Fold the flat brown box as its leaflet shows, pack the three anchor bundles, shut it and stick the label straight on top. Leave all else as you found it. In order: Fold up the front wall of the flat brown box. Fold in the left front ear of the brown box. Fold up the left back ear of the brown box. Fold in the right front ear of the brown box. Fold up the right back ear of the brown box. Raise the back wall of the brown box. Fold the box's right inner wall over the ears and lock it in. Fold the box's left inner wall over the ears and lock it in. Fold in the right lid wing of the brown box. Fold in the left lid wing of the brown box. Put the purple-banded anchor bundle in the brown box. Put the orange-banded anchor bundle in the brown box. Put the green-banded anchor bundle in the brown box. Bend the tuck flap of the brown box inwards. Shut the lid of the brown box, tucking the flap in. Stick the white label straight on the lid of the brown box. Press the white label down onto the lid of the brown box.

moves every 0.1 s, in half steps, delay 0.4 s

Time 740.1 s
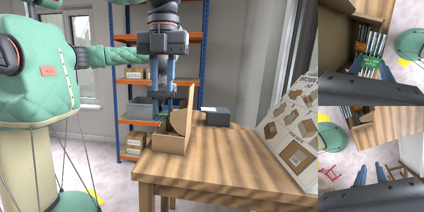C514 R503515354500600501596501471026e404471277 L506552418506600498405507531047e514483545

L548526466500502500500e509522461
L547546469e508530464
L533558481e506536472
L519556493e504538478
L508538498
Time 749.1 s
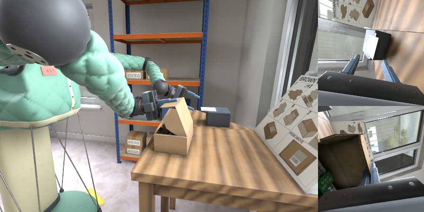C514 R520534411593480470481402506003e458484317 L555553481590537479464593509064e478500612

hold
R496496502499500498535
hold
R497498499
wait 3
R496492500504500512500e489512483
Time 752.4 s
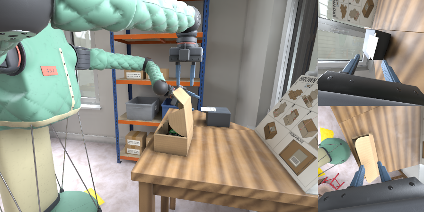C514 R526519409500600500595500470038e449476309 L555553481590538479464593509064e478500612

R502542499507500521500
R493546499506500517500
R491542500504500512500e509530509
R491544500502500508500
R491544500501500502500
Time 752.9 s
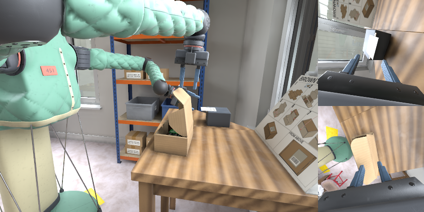C514 R529523409490599503595510471038e452480311 L555553481590538479464593509064e478500612

R481548503495500482500
R473550505489500465500
R473536505490500463500
R478520505490500467500
R478518505488500463500e490496489
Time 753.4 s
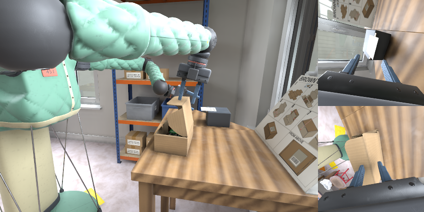C514 R527535409479598507593522471039e453487312 L554553481590537479464593509064e478501612

R472524508486500455500e486496487
R470528507485500454500e490504489 Le506502495
R471532506487500457500e495518496
R480528506490498463500e499514498
R480530506492498472500
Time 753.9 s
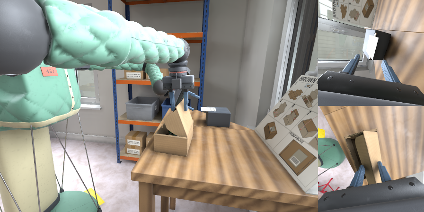C514 R521544411511599497595489470039e448488306 L555553481590538479464593509064e478500612

R486528503494500480500
R492522502496500488500
R494520501
R496518500
R497512499
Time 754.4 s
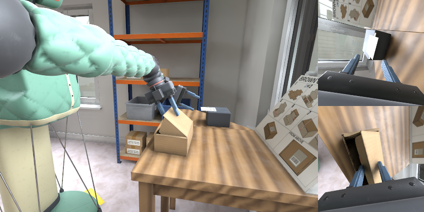C514 R515552413546588486584452474040e445489303 L555553481590538479464593509064e478499611

hold
R499500498500500500500
hold
R499498498501500502507 L499498498499500498460
R491496500504500516500 L506504499497498486500
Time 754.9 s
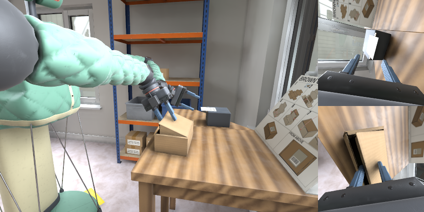C514 R513556413551585485581447475039e446492304 L555553481590538479464593509064e478499611

R483494502509500531500 L512510498495498473500
R482492505514500545500 L521514493492500468500
R484494504518500556500 L528514492492500468500
R486498503519500558500 L528510492494500476500
R489502501517500554500 L524504494496500484500e517514480
R492508502514500545500 L513498495e514504484
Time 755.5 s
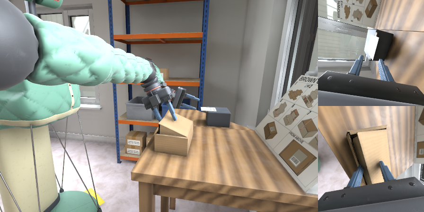C514 R512556414541591487586458473048e445492303 L556554481594528479473596507032e478503611

R494512501512500532500
R496512500506500517500
R496512497
R496510497e505504506
R496508497
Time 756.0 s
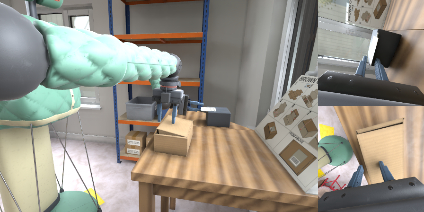C514 R509557415492600502595508470046e447496306 L564557480597509478491600502024e481509607

hold
hold
L499496498500500500476
hold
hold
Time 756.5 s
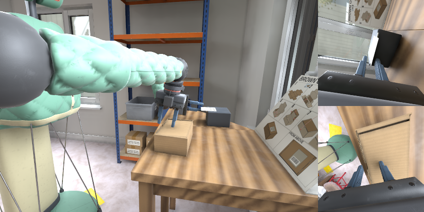C514 R509559415485599505594516471046e448497306 L563557480597509478491600502024e481509607

hold
hold
L497496499
R496502497 L497496499502500499500
R497486495 L497492499514500502500
R498468488502500499500 L497488499528500506500
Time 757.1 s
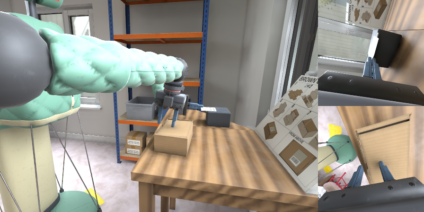C514 R509559415485599505594516471046e448497306 L563557480597509478491600502000e481509607

R500464462509502491500 L499486498535498507500
R503474436516502483500 L500482496533498508500
R505480419521502480500 L502478495530496509500
R508484415521502480500e417516435 L503474494521496510500
R509484417520502478500e414514439 L505472497513496511500e519472479
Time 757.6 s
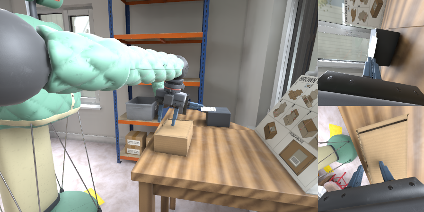C514 R509556413485599506594516471046e447496305 L563557480597514479488598513000e482507606

R506482425519502479500e419516447 L505472497506494512500
R503486440517502485500e435516461 L504468500498492514500
R502492456512502489500 L504466500494492519500
R502496479 L510476497491494522500
R502498495501500497500 L511478499488494524500
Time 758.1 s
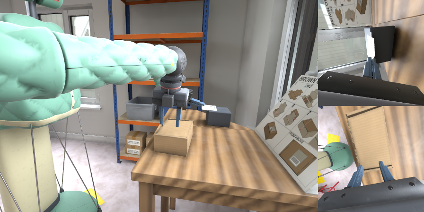C514 R512551393503597524596504471046e424499286 L565554479594530487476590536000e485499603

L509470500481496516500
L504464498475500508500
L493456490474500507500
L479458477476502506500
L458476450486504503500e518498479
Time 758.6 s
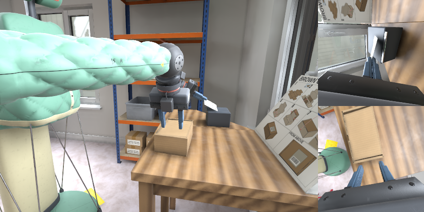C514 R512549383512594532595498470046e413501280 L567546478587548491457585529000e486492602

R499498498 L439496426e541504449
L431506414499502498500e552506435
L430510412499504498500
L429508415500504500500
L430504417
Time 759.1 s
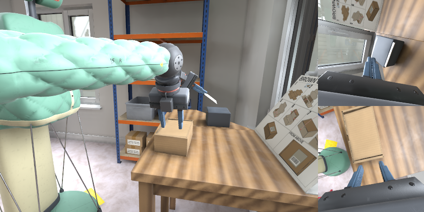C514 R512549383512594532595498470046e412500280 L563538473584550480451586512000e485491604

L426506414500504500500e551512415
L429508415500504500500e548512410
L429508415500504500500e545518405
L430508417500504500500e541522400
L430508417500504500500e538518395
